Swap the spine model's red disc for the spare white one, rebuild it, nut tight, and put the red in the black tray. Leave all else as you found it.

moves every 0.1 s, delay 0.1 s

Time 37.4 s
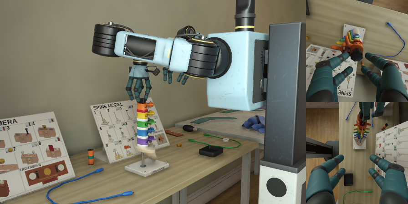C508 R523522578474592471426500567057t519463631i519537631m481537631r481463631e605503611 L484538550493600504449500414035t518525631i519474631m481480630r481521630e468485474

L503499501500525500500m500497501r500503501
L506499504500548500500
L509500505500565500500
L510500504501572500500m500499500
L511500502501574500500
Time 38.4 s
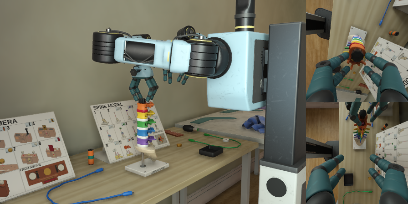C508 R523522578474592471426500567057t519463631i519537631m481537631r481463631e605503611 L491538551505600507420500560034t518525631i519475631m481475631r481524631e467490474

L506500489500575499500e500504502
L504500489500574499500
L501499488500574500500
L499499488500574500500
L496499489500574500500
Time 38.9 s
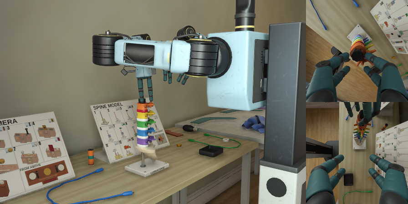C508 R523522578474592471426500567057t519463631i519537631m481537631r481463631e605503611 L493538547508600498519500598034t518525631i519475631m481475631r481524631e467492475

L494500490500574500500
L492500492500574500500
L491500494500575500500
L491499496500575499500
L490499498500574500500e500499500
